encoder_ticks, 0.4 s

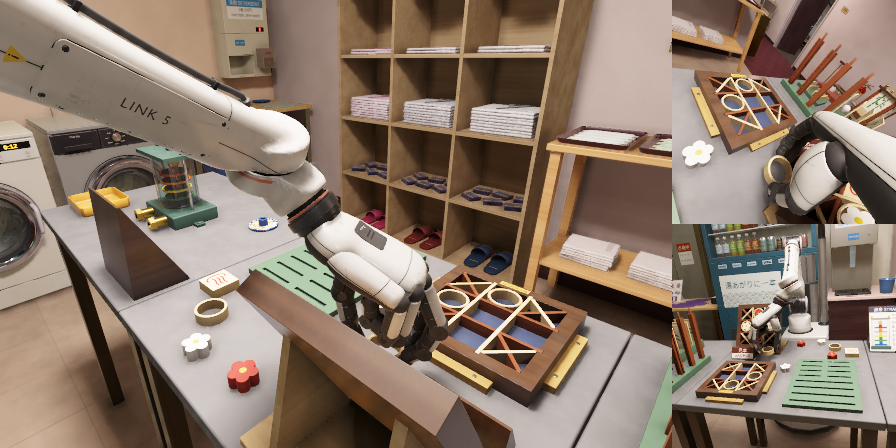R joints -6 3 116 -61 62 75, 578 -63 56, 1 -1 -100, 49 -87 1, 47, tips 21 33 177, 34 101 178, 9 102 178, -14 58 82, -31 59 74. Torso joints 303. Base. Camera 237 -324 416, 64 65 -40, 71 -71 -2
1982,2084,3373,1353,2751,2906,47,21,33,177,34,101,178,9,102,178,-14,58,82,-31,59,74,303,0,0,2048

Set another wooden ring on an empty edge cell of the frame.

2075,2134,3260,1480,2645,2655,32,22,43,175,33,97,178,9,98,177,-15,60,80,-30,59,72,303,0,0,2048
